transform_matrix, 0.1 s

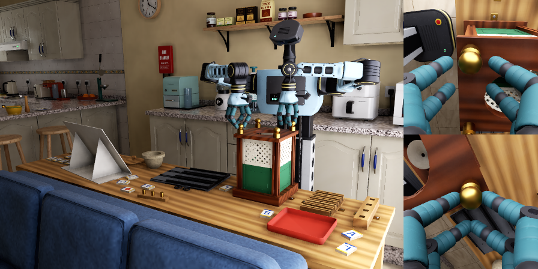R 533 -81 301, 0 0 -100, 83 -55 0, 19, tips 18 -18 129, 19 18 130, -19 5 126, -19 -5 126. L 404 93 302, -1 0 -100, 99 -11 -1, 39, tips 19 27 131, 19 -27 131, -19 -27 131, -19 27 131. Base. Camera 1854 474 556, -86 -47 -20, -48 88 -2
right matrix: 0.551 0.835 0.003 0.533 0.835 -0.551 -0.002 -0.081 0.000 0.004 -1.000 0.301; gripper: 0.019; thumb: 0.018 -0.018 0.129; index: 0.019 0.018 0.130; middle: -0.019 0.005 0.126; ring: -0.019 -0.005 0.126
left matrix: 0.114 0.993 -0.006 0.404 0.993 -0.114 0.000 0.093 0.000 -0.006 -1.000 0.302; gripper: 0.039; thumb: 0.019 0.027 0.131; index: 0.019 -0.027 0.131; middle: -0.019 -0.027 0.131; ring: -0.019 0.027 0.131
base: 0.000 0.000 0.000

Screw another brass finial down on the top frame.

right matrix: 0.942 0.336 0.000 0.526 0.336 -0.942 -0.004 -0.072 -0.001 0.004 -1.000 0.302; gripper: 0.005; thumb: 0.018 0.007 0.117; index: 0.019 -0.020 0.107; middle: -0.019 -0.018 0.111; ring: -0.019 0.018 0.111
left matrix: -0.500 0.866 -0.002 0.415 0.866 0.500 0.001 0.095 0.002 -0.002 -1.000 0.302; gripper: 0.038; middle: -0.019 -0.028 0.131
